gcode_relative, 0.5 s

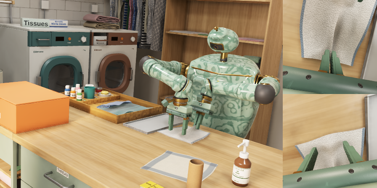R 542 -44 34, 1 0 -100, -25 -97 -1, 66. L 396 -8 23, 34 -8 -94, -22 -97 0, 5. Base. Camera 1981 562 545, -85 -48 -22, -50 86 8

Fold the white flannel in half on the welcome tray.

T1 G91 G1 X3.5 Y-1.1 Z-19.7 A0.0 B0.1 C0.5 S66.4
T2 G91 G1 X0.0 Y0.0 Z0.0 A0.0 B0.0 C0.0 S4.2
